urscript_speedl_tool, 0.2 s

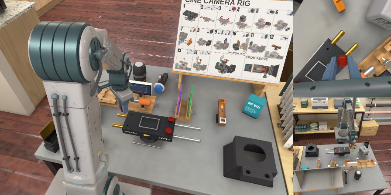R -110 637 580, 0 100 1, -56 -1 83, 23. Base. Camera 795, -2 71 71, 100 2 0

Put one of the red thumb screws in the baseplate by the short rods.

speedl(in_tool([0.034, -0.122, 0.072, 0.02, -0.01, -0.66]), a=5)
rq_move(254)
set_base([0.000, 0.000, 0.00])
